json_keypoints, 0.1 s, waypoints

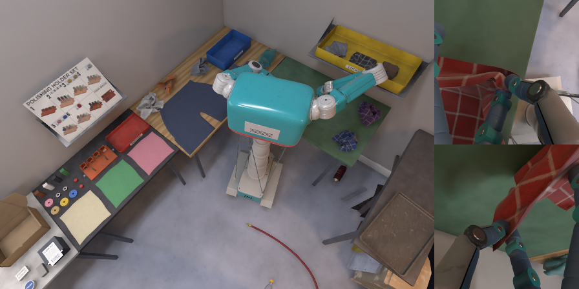R 451 -281 925, 41 18 -89, 28 91 31, 0, tips 0 -6 125, 75 0 122, 0 5 128, -75 0 122. L 214 -212 922, -10 -56 -83, -74 -52 44, 0, tips 0 7 125, 75 0 122, 0 -2 126, -83 0 119. Base. Camera -792 -85 2350, 40 22 -89, 35 -93 -8
{"right": {"points": [401.8, -302.5, 1031.9, 448.4, -290.4, 921.5, 453.9, -272.2, 927.7], "thumb": [0.0, -5.8, 124.9], "index": [75.1, 0.0, 121.8], "middle": [0.0, 5.3, 127.5], "ring": [-75.4, 0.0, 121.6]}, "left": {"points": [225.3, -145.5, 1021.1, 206.1, -217.4, 926.5, 220.9, -207.1, 917.8], "thumb": [0.0, 6.7, 125.1], "index": [74.7, 0.0, 121.6], "middle": [0.0, -1.5, 125.9], "ring": [-83.1, 0.0, 118.8]}, "base": [0.0, 0.0, 0.000]}

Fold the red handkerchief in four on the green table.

{"right": {"points": [397.7, -318.8, 1031.8, 444.2, -306.7, 921.3, 449.7, -288.5, 927.5], "thumb": [0.0, 9.9, 115.6], "index": [75.6, 0.0, 122.0], "middle": [0.0, -20.1, 113.2], "ring": [-76.3, 0.0, 121.4]}, "left": {"points": [222.5, -160.8, 1022.2, 201.9, -232.4, 927.6, 217.2, -222.8, 919.1], "thumb": [0.0, -10.2, 115.1], "index": [74.8, 0.0, 121.6], "middle": [0.0, 21.2, 112.7], "ring": [-84.7, 0.0, 116.7]}}
